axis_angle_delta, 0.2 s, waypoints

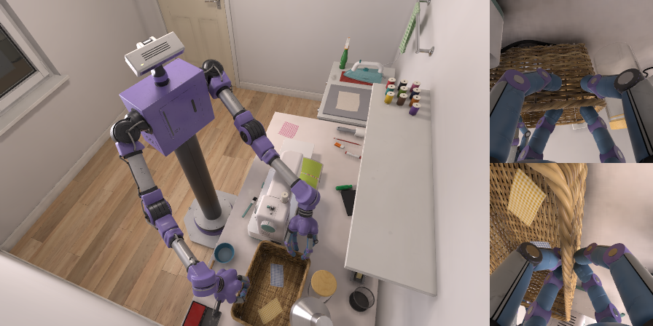R 738 -337 854, 24 39 -89, -91 41 -7, 8, tips 0 -12 177, 15 5 176, 3 15 176, -11 -2 177. L 839 -59 881, 31 -57 -76, 56 76 -33, 43, tips 0 31 179, 32 0 179, 0 -32 179, -32 0 179. Camera 1019 -463 2109, -46 40 -79, 74 67 -9

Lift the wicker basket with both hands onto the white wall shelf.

right position: 0.0 0.0 0.1; rotation: 0.43 -0.90 0.04 0.7; gripper: 0.0; thumb: 0.2 2.0 -1.4; index: -2.4 -2.1 -1.7; middle: -1.6 -2.1 -1.4; ring: 3.0 1.4 -2.3
left position: 0.2 -0.3 -1.3; rotation: 0.24 -0.95 0.19 2.5; gripper: 3.4; thumb: 0.0 -0.5 0.0; index: -0.5 0.0 0.0; middle: 0.0 0.5 0.0; ring: 0.5 0.0 0.0
